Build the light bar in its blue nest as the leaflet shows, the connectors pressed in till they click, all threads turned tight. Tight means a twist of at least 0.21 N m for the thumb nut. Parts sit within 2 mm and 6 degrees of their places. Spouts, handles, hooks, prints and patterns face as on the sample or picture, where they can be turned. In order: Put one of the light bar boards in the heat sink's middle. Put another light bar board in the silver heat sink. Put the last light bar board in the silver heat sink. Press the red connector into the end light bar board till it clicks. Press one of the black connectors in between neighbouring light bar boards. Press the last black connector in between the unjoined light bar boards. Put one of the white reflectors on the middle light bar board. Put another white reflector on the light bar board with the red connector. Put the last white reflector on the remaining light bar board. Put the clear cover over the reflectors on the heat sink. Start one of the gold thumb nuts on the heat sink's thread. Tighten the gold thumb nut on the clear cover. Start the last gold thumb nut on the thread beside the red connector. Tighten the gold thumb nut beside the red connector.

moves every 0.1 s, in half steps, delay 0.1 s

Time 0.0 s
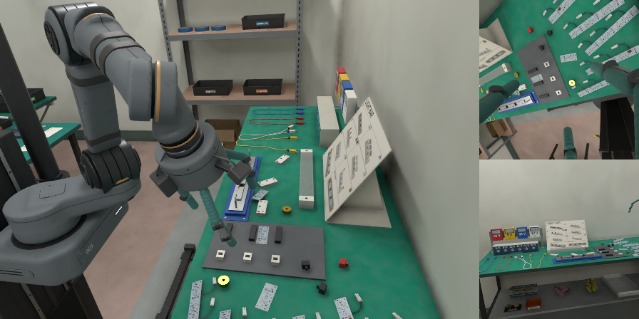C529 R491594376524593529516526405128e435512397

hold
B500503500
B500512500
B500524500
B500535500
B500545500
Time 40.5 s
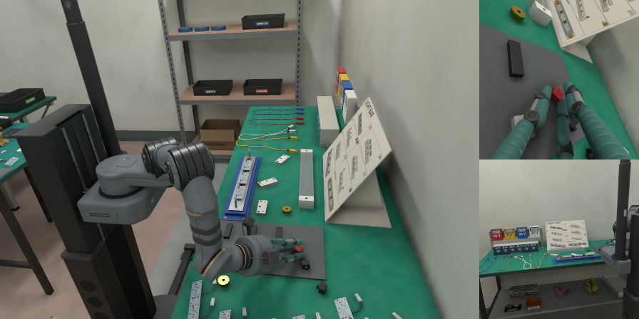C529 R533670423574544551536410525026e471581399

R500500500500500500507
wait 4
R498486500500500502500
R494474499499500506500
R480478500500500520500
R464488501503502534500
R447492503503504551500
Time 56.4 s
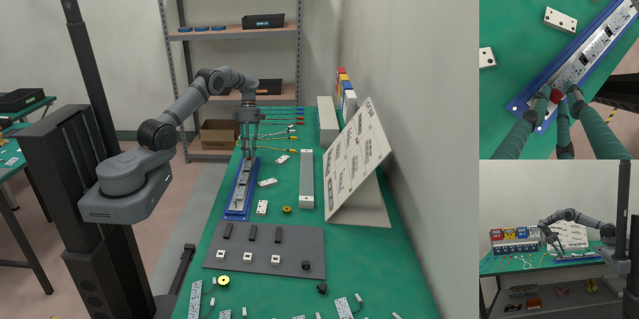C529 R502663555494588454485453413029e470579547

hold
R500484500500500500505
R500468498
R504468484
R507478467496500502500
R516490439494498501500
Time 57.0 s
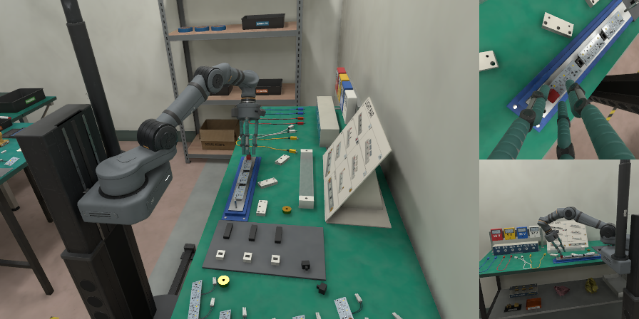C529 R502658554494588454485453413034e470576545

R522498418492496501500
R525500404490496501500
R526500400490496499500
R526500400490496499500e512474463
R526500400490496501500
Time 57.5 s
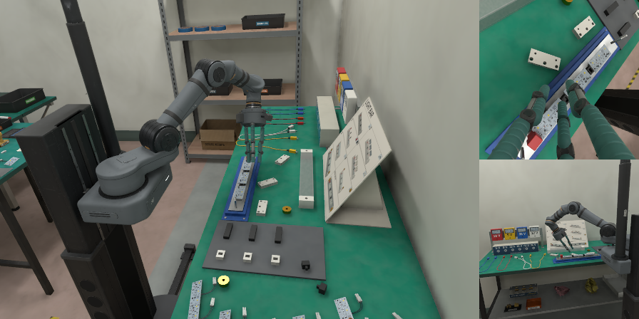C529 R508657532495585447488447416034e473568535

R524500402490496501500
R528500400488496501500
R528500400488496501500
R526500400490496501500
R526500400490496499500
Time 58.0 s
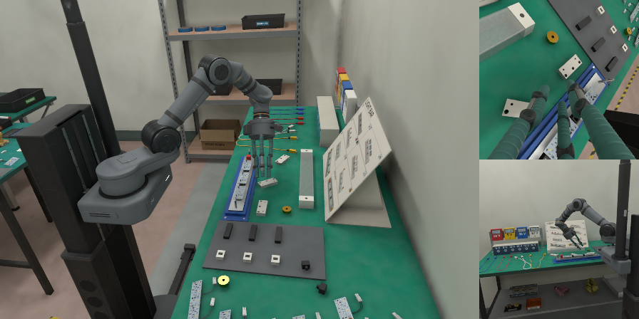C529 R516657501497579438492438422034e480562521

R526500398490496499500
R526502400490496501500
R526502402488496501500
R526500400488496501500
R526500402490496501500
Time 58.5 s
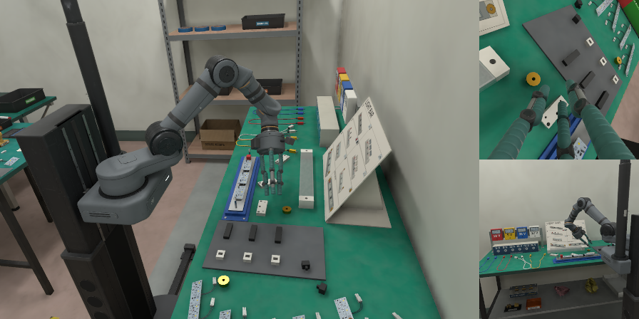C529 R522658476499573432494432427034e485562511

R526502400490496501500
R526504400490496499500
R528508400490496499500
R526514400490496501500
R526518400490496501500
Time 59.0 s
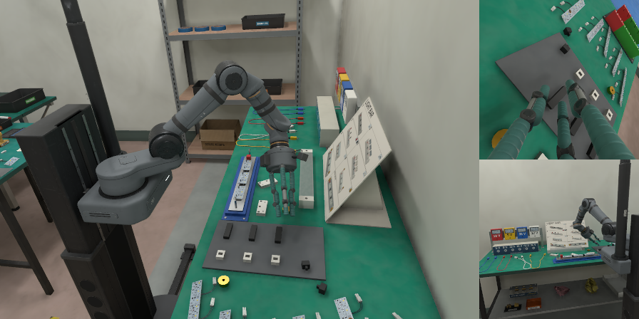C529 R530659446500566425498425434034e495565493

R528520402490496501500
R525522404490496499500
R524520414490496499500e524534456
R518516437
R511510465496498500500
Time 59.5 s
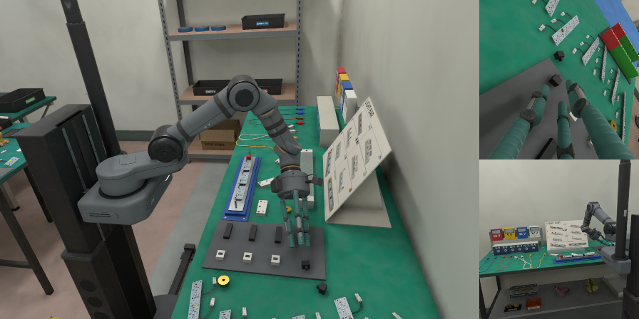C529 R536664422502559420500420441034e501572481

R506504484
R502500496
hold
hold
hold
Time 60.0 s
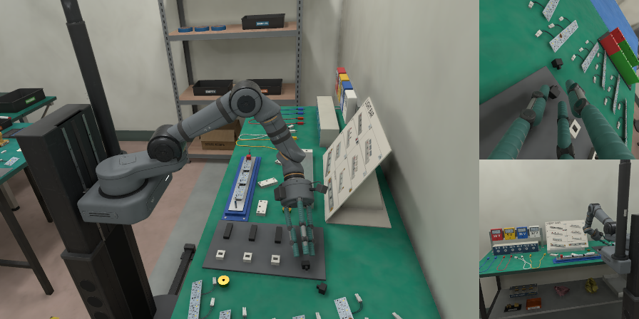C529 R537666417502558419500419442034e503574478

hold
R500506496
R501510492
R501516486
R502520484498500500500
R499518486
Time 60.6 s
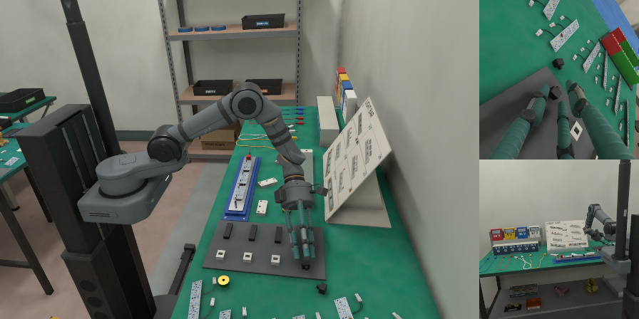C529 R538668415502558419500419442034e504575477

R499512490
R501506494
hold
hold
R500502498500502500489
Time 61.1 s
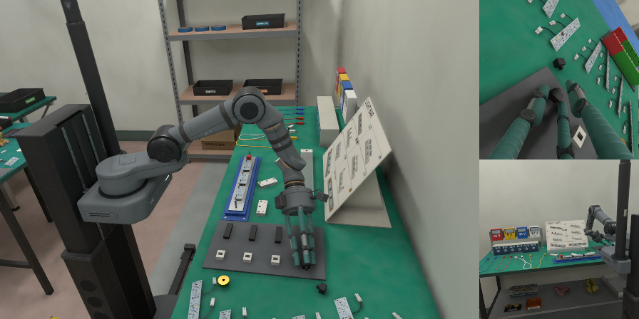C529 R538670413502557418500418443034e505578475

hold
R502500498500500500500
hold
R500500502
hold
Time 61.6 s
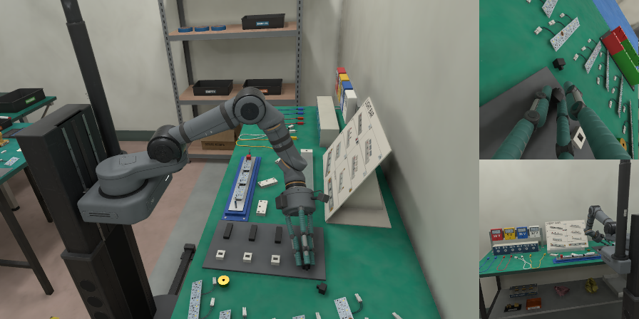C529 R538671413502557418500418443026e505578475

hold
hold
R500482502500502498500
R497464506503504494500
R492464521506516484500
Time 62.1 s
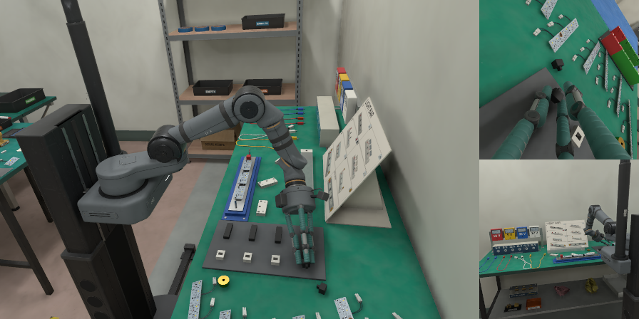C529 R538668413502557418499418443026e505577476

R488472537507530473500
R487486551510542463500
R482496561510550455500
R480498562509554453500
R480498564508556455500
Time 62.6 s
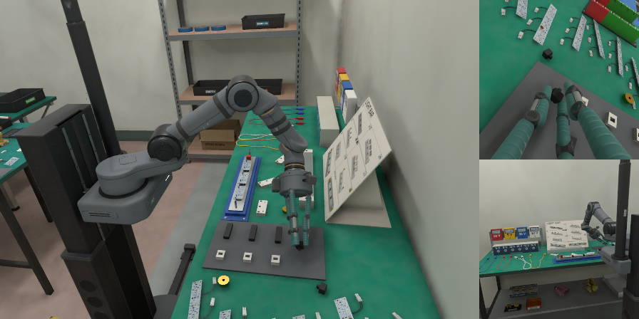C529 R534663426494565424453431445026e500570481

R482500563508558457500
R482500563506558458500
R480500562504558458500
R480498564504560460500
R480498562502562462500
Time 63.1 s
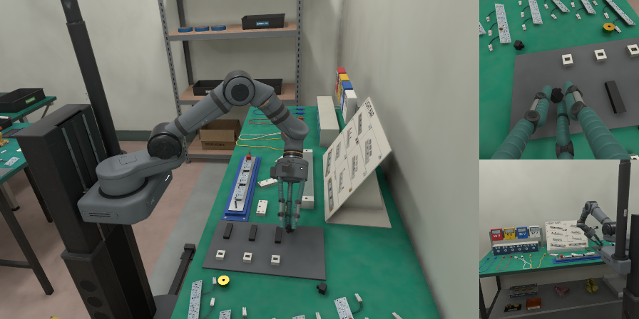C529 R528663445482574435407467487026e497568490

R482500561499562464500
R482500563499562466500
R482500563499564468500
R480500562497566470500e492508521
R480500562495566471500
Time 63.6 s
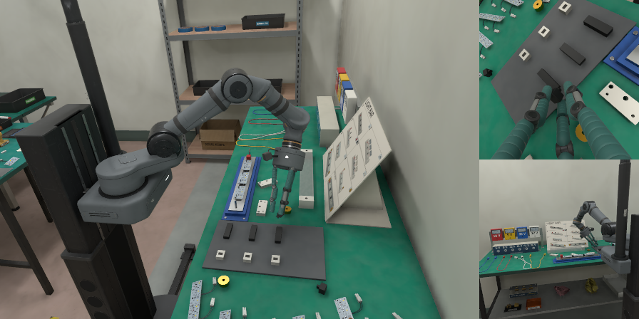C529 R523662462472581448411498546026e495569495

R480500564493566473500
R480500562492566475500
R482500561492568477500
R482500561490568479500
R480500562488568481500
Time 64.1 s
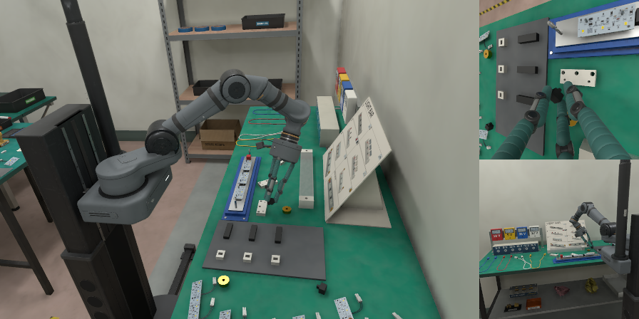C529 R518662480463585463458520588026e494571500

R480500564488568483500
R480500562485570485500
R480500562485570487500
R480500562485570489500
R482500563483570490500e492516517
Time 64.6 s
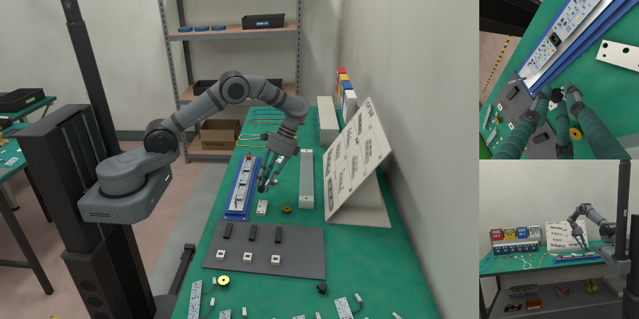C529 R513662496456587476517534593026e493572504

R480500562482570494500
R480500562482570496500
R482500561480570498500
R480502562478570500500
R480502562478568502500
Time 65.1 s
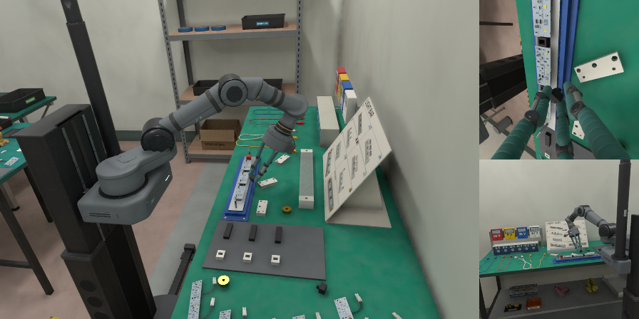C529 R508662513449586493570546554026e492576508

R480500562478566504500
R480500558477566506500
R482500557479562508500
R488500541485546507500
R491500527491528505500
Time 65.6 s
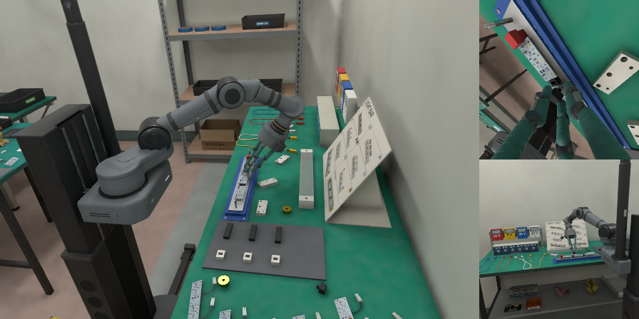C529 R503662529445583508583556495026e490579512

R495500512496514504500
hold
hold
R502502498500500500474
hold
R500506500
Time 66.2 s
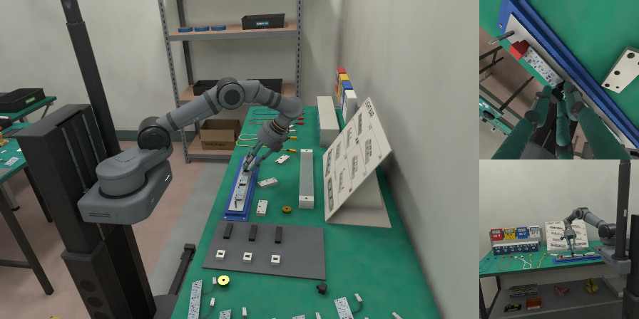C529 R502663531444582510581557486026e490580513

R500510500
R500512500
R500514500e496516504
R500516500e498516504
R500516500
